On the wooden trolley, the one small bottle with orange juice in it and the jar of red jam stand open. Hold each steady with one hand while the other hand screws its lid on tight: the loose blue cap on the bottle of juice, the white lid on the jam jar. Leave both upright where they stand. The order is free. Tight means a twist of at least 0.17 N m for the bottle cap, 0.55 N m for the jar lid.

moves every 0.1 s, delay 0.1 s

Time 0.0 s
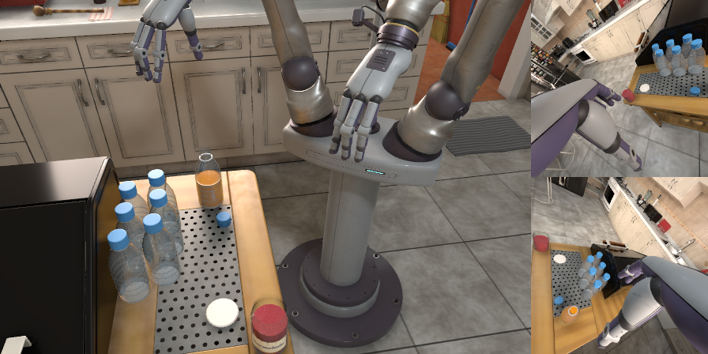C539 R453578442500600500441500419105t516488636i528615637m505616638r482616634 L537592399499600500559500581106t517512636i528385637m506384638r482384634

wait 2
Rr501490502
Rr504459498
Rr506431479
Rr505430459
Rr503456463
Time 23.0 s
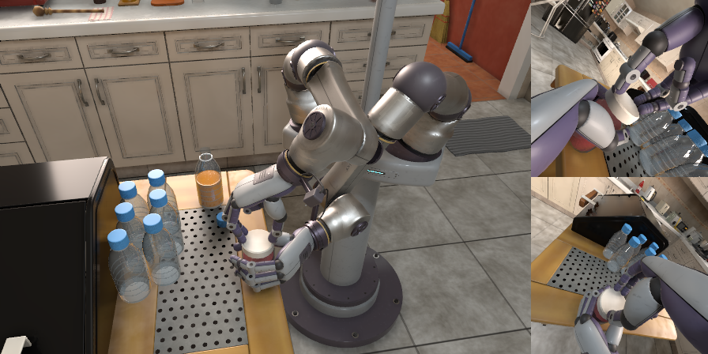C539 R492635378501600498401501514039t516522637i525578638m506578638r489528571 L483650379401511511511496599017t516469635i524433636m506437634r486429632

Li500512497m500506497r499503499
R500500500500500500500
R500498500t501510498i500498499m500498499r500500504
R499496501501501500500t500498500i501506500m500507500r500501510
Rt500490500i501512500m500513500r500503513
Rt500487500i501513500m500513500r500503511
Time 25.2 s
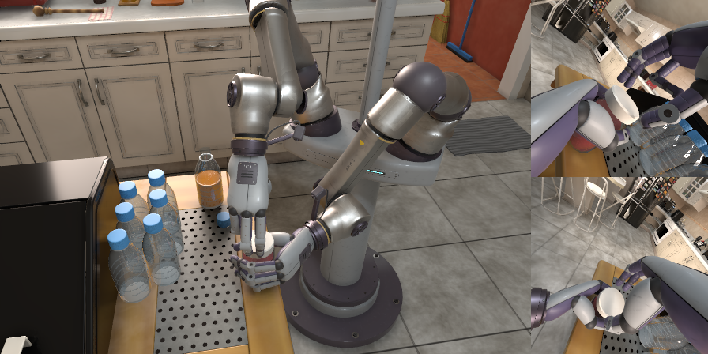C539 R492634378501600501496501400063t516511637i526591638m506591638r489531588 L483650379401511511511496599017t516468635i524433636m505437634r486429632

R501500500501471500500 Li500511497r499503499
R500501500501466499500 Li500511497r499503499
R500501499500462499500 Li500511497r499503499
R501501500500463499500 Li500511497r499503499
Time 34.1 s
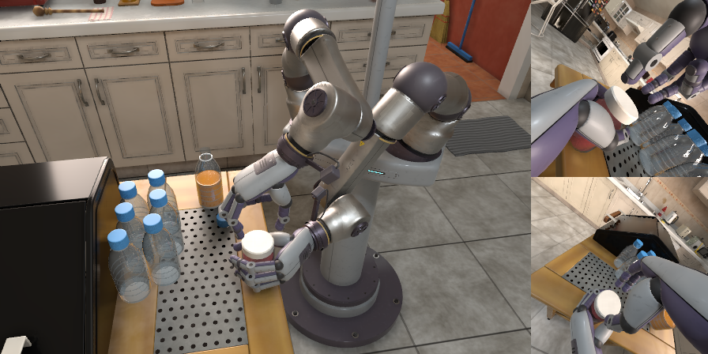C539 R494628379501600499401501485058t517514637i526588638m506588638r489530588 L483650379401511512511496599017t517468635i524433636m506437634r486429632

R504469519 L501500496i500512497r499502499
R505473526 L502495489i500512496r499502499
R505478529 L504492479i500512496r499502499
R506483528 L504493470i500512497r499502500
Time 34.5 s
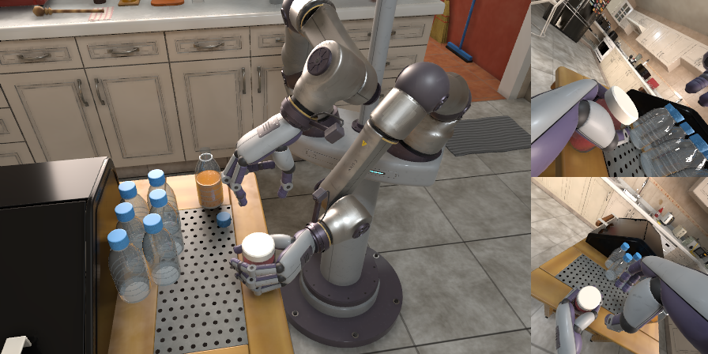C539 R495615388501600499401501485056t517515637i526588638m506588638r489531588 L484649376401511511511495599017t516468635i524433636m505437634r486429631

R505487523 L504497464i500511497r499502500
R503491517 L504499463i500511497r499502500
R502495511 L505499463i500512497r499503499
L505499464i500512497r499503499
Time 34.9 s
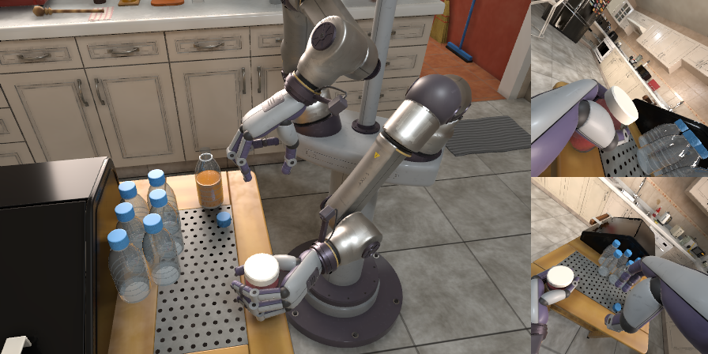C539 R497610397501600499401501485056t517515637i526588638m506588638r489531588 L485648360401511512511495599017t516468635i524433636m505437634r486429632

L504500465i500512497r499503499
L504502466i500512496r499502499
L504504475i500512496r499502499
L502507486i500512497r499502499
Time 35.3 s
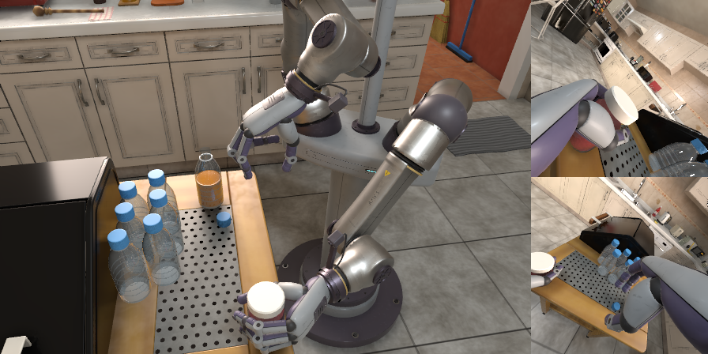C539 R497610398501600499401501485056t517515637i526588638m506588638r489531588 L487649346401511512511495599017t516468635i524433636m506437634r486429631

L500505495i500511497r499502500
Li500511497r499502500
Li500512497r499502500
L500502500i500512497r499502499
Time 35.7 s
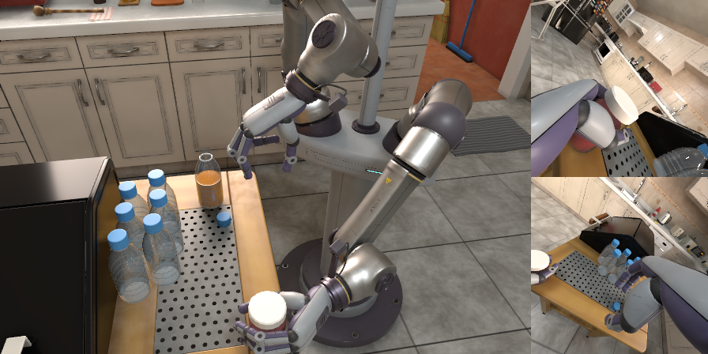C539 R497610398501600499401501485056t517515637i526588638m506588638r489531588 L487650343401511511511495599017t517468635i524433636m505437634r486429632

L500500500i500512497r499503499
Li500512497r499502499
Li500512496r499502499
Li500512496r499502499
Li500512496r499502500
Li500511497r499502500
Li500511497r499502500
Li500511497r499503499
Li500511497r499503499
Lt501487497i500507498m500504498r499502499
Lt500498500i500501500m500501500r499500500
Lt500501500i500499500m500499500r500499500
Lt500501500i500499500m500498500r500498500
Lt500501500i500498500m500498500r500497500
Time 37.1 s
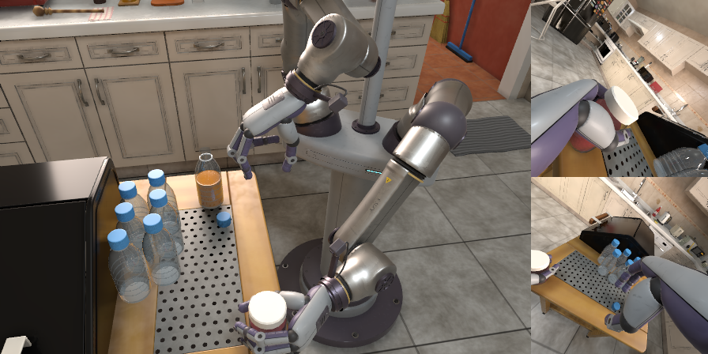C539 R497610398501600499401501485056t517515637i526588638m506588638r489531588 L488650343401511511511495599021t516471635i524432636m506436634r486428632

Lt500501500i500498500m500497500r500497500
Lt500508500i501491501m500488501r499492501
Lt500516501i502481502m500483503r499486502
Lt501523501i502477502m500481503r499483502
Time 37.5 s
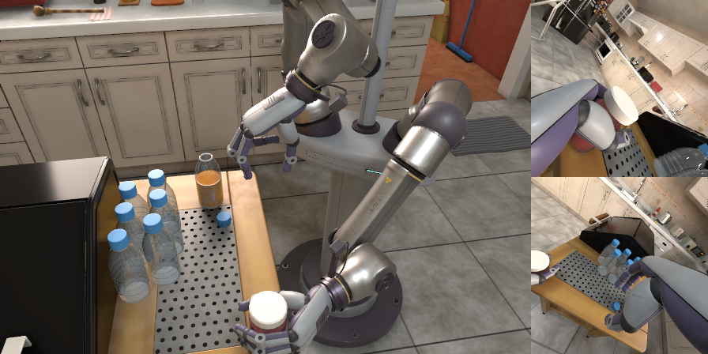C539 R497610398501600499401501485056t517515637i526588638m506588638r489531588 L488650343401511511511495599032t516475635i525426636m506428635r486422632

Lt500521501i502478501m500479502r498482501
Lt500517500i502482500m500478501r498481500
Lt500509500m500483500
Lt500504500m500490500
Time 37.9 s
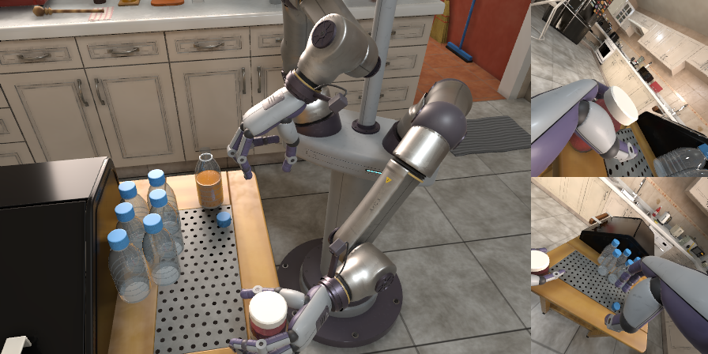C539 R497610398501600499401501485056t517515637i526588638m505588638r489531588 L487650343401511511511495599083t516500637i527399638m506402638r484399634

hold
hold
hold
L503500500
L510501499
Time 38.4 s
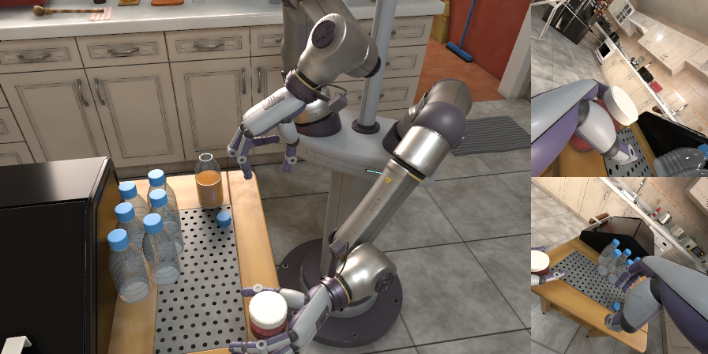C539 R497610398501600499401501485056t517515637i526588638m505588638r489531588 L488650343401511511511495599090t516502637i527396638m505396638r483395634

L518502497
L525501497
L531499497
L536496496
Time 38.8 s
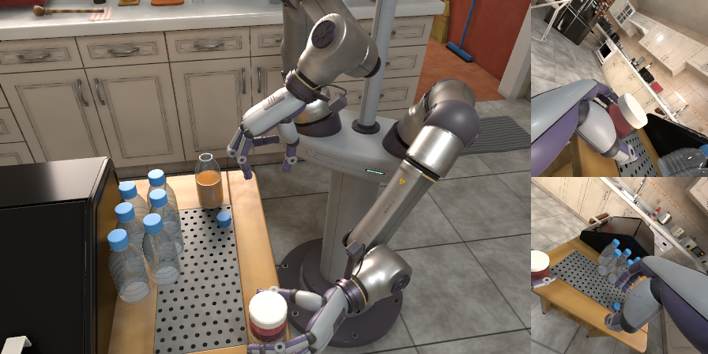C539 R497610398501600499401501485056t517515637i526588638m506588638r489531588 L496650342401511511511495599090t516502637i527396638m505396638r483395634

L538494495
L537489495
L533486496
L526486497
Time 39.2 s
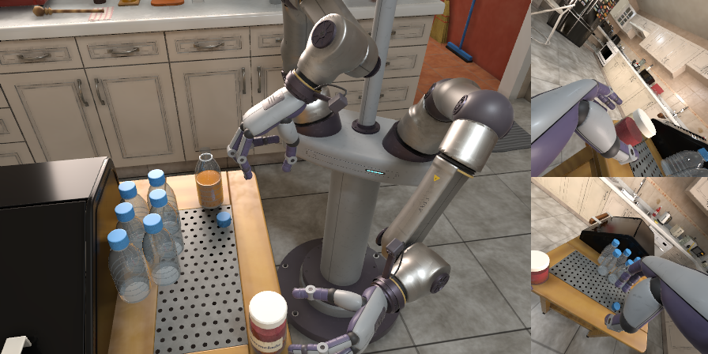C539 R497610398501600499401501485056t517515637i526588638m505588638r489531588 L512646340401511511510495599090t516502637i527396638m505396638r483395634

L517490498
L507495499
hold
hold
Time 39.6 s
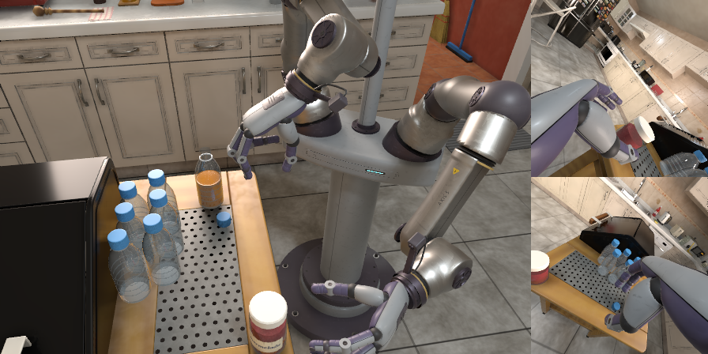C539 R497610398501600499401501485056t517515637i526588638m505588638r489531588 L518643340401511511511495599090t516502637i527396638m505396638r483395634

L500500500
hold
Lt500502500i500497500m500498500r500504500
Lt500505500i501493500m500495500r502526498
Lt500508499i501491500m500491500r505554484
Lt500508499i500496500m500491500r505562468
Li500495499m500493500r504549458
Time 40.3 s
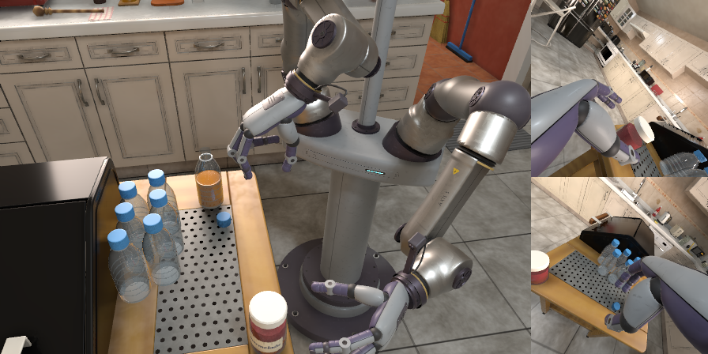C539 R497610398501600499401501485056t517515637i526588638m505588638r489531588 L518643340401511511511495599100t516507637i528389638m506391638r486420632

hold
hold
Lr500502494
hold
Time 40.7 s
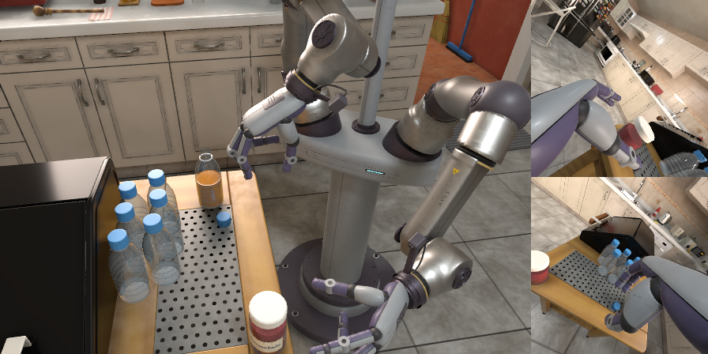C539 R497610398501600499401501485056t517515637i526588638m506588638r489531588 L518643340401511511511495599106t516512636i528385637m506384638r489469591

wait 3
Rt500496501i500505501m500503501r500501503
Rt499487501i501511501m500511501r500509520
Rt500478500i502521500m500520501r498537541
Rt500478498i502519499m500524499r495570543
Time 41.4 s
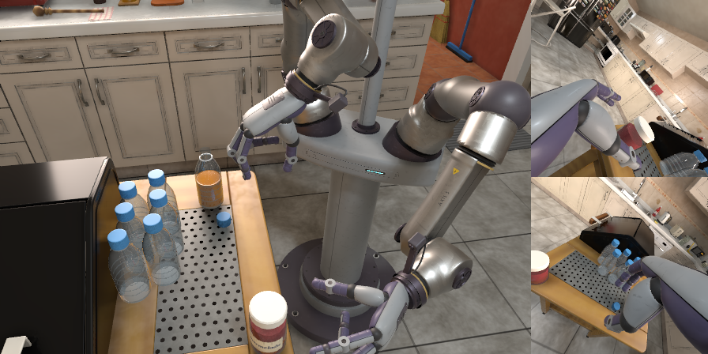C539 R497610398501600499401501485064t517511637i526593639m505591638r489532593 L518643340401511511511495599106t516512636i528384637m505384638r489469589

Rt500484498m500518499r494569527
Ri501508498r496545508
Rr498520499
Rr499512498
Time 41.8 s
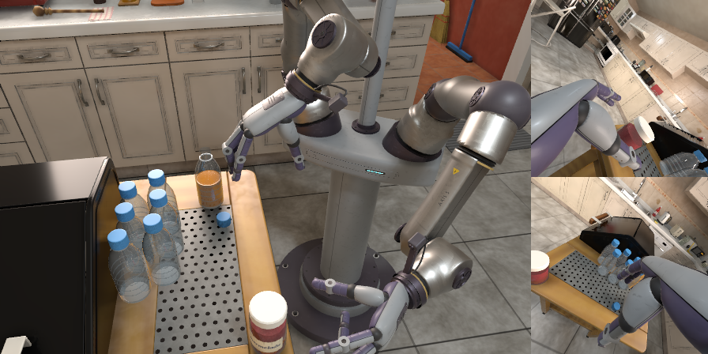C539 R497610398501600499401501485105t516488636i528612638m505615638r483604636 L518643340401511511511495599106t516512636i528384637m505384638r489469589

Ri500501500
hold
hold
hold
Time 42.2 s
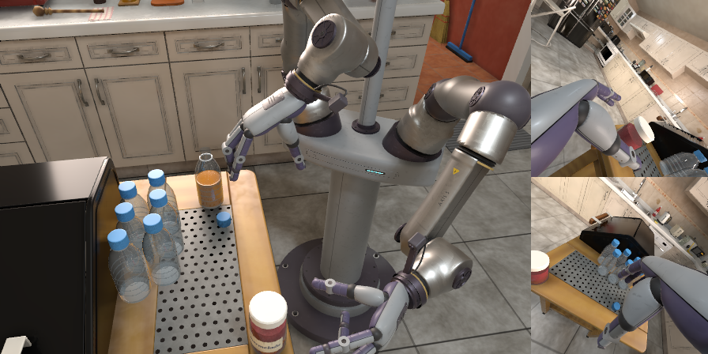C539 R497610398501600499401501485105t516488636i528615637m505616638r482616634 L518643340401511511511495599106t516512636i528384637m506384638r489469589

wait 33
R499499501i500498501 L500500501t500498501i500502501m500501500
R495495504498498499500t500506501i499493501m500494500r501494500 L502499507501501497500t500490501i499509501m500506500
R490489507495495497500t500511501m500489500r501489500 L503499516503503494500t500484501i499514501m500512500
R483483512492493495500t500508501 L503498526504505490500t500488501i499512500m500512500
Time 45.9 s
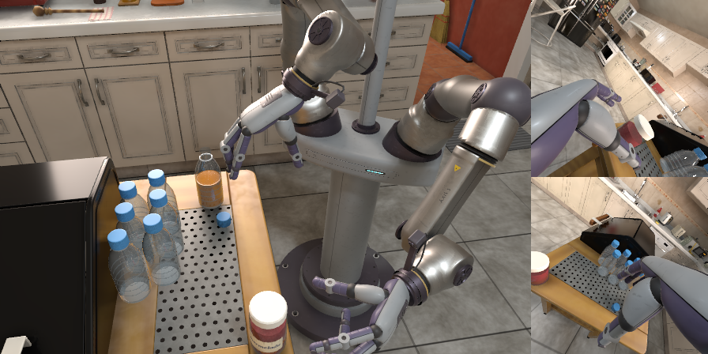C539 R496609399502600497402501483104t516491636i528610638m506613638r483613634 L519643342402514513512494599103t516508636i528390638m505387638r489469589

R478479516489491494500t500505500i500496500m500495500r500496500 L503498533504506487500i499510499m500512500
R476478519488490494500t500501500i500501500m500501500r500498500 L502497537503507486500t500497500i499511500m500512500
R475480519487489495500t500508501i500497501m500499500 L500498538502508484500t500501499i499512500m500512500
R476483519487489495500t500501500i500499500m500499500 L497498538501509484500t500499498i499513500m500512500
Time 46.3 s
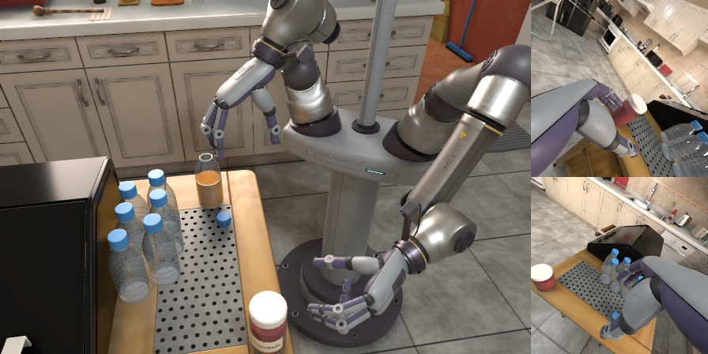C539 R487600405512598482405506469092t516498637i528607638m506606638r483606634 L520643357408531522518485597076t516496638i527405638m505403638r489469589

R476484520486490495500t500504500 L495498537500510484500t500493499i500505500m500511500
R476486520486490496500t500510500i500495500m500497500 L493498534499510485500t500491500i500505500m500505500
R475489521486490496500t500497500i500499500m500500499 L491497534497510485500t500490500i500503500m500504500
R476493521486490496500m500501500 L490498532496510486500t500489500
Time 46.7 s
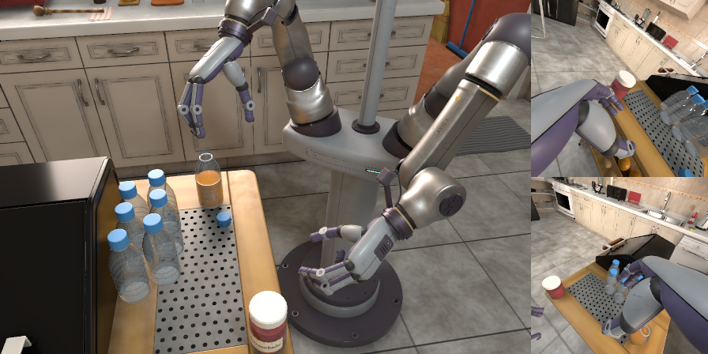C539 R477593413522591465412503453081t516506637i527603639m506604638r483605634 L518643373421551534528481594060t516490637i526414638m506414638r489469589

R475496522486491497500i500502499m500501500 L488498531496510486500t501494500i500504500m500506499r500501498
R475501524485491497500 L486498529495510486500t500500499i500501500m500501500r500500499
R477505523486491497500 L485499527494509487500t500498500
R484506517490494498500 L489499519496506491500r500500501
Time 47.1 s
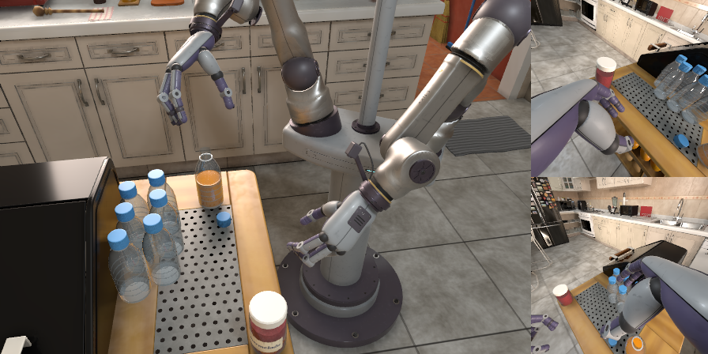C539 R467592422532580450420495440090t516498637i527604638m506605638r483605634 L513643387439569539537480591050t517484637i525417638m506418638r489469587

R491505509495497499500 L494499510498503495500i500499500
R494505506497498499500 L496500505498502497500
R494505505498498499500 L495500505498503498500
R494505505498498499500 L496500505499502498500
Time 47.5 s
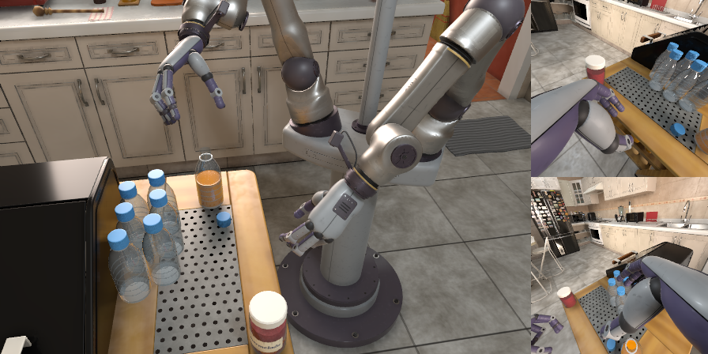C539 R463594426536575445423491437090t516498637i527605638m505605638r483605634 L511643391447575539540481590048t517481637i525416638m505417638r489469588

R491506507498499499500 L496500505499502498500
R493506507498498499500 L496500505499502498500
R497506506498497498500 L496500505499502497500
R497506506498497498500 L496499505498502497500
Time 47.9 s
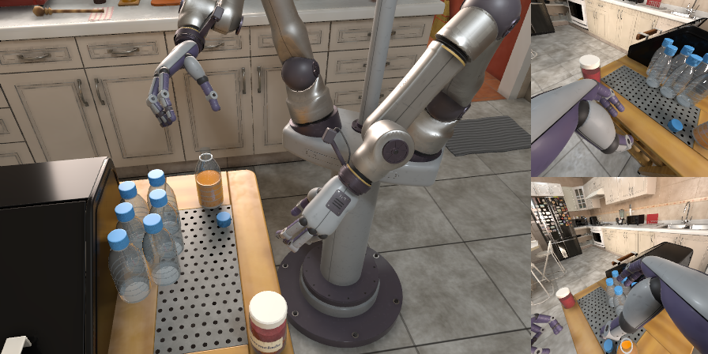C539 R460597429537573443424489436090t516498637i527605638m505605638r483605634 L509643393451577540542481589048t517481637i525416638m505417638r489469588

R497506506498497498500 L496499505498502498500
R496510506497497497500 L495500506498502497500
R494515508496497496500 L492500509497503496500
R493517509495497496500 L491500510497504495500
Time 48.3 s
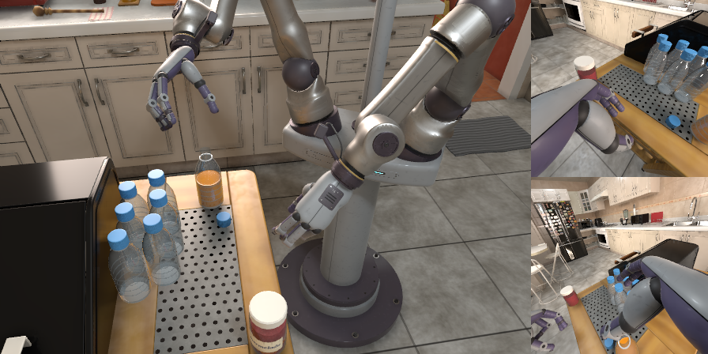C539 R459600432543569442426489433090t516498637i527605638m505605638r483605634 L507643396456581539544482588048t517481637i525416638m506417638r489469588

R493517509495497496500 L491499509496504495500
R493518509495497496500 L490500509496504495500
R492528512493496493500 L485500514494505493500
R491540515491496488500 L479499519491506491500
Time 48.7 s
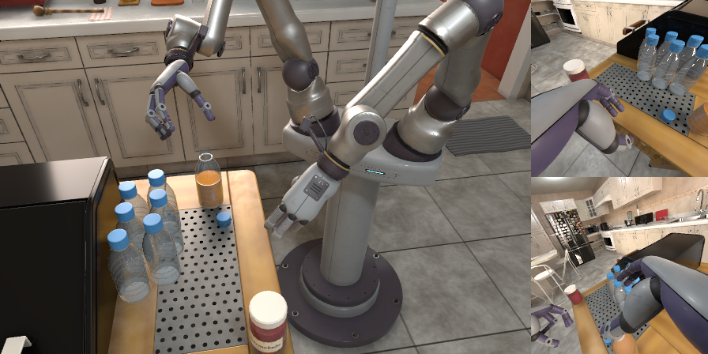C539 R456608436550561439429488430090t516498637i527605638m505605638r483605634 L503643400465586537548483586048t517481637i525416638m506417638r489469588

R491545516490497486500 L473499521489507490500
R493544514490498486500 L471499520488508490500
R494544513491498485500 L469499520488508489500
R497542511491499484500 L468499519487507490500
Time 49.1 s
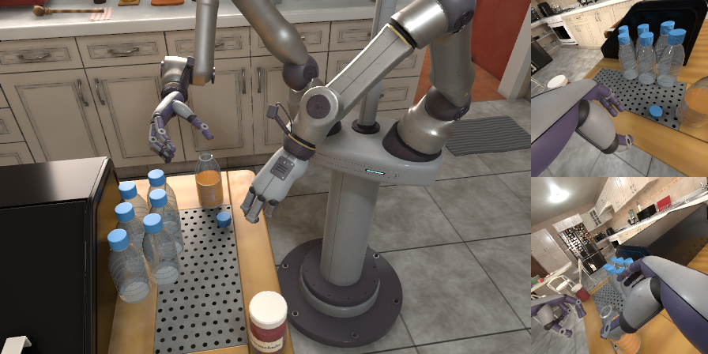C539 R453626442563540433430492429090t516498637i527605638m506605638r483605634 L492643409483596524556489582048t517481637i525416638m506417638r489469588

R498540509491500485500 L465500518487505491500
R500538508492501486500 L464500516487504492500
R501532507493501488500 L468500513489503494500
R501524504495501491500 L476500508491502496500
